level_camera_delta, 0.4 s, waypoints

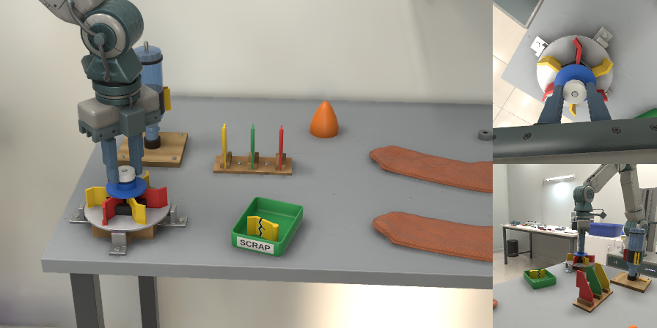R -182 585 1015, 0 100 0, 77 0 63, 29. Camera 678, 0 49 87, 100 0 0

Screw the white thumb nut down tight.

R500501500500523500471
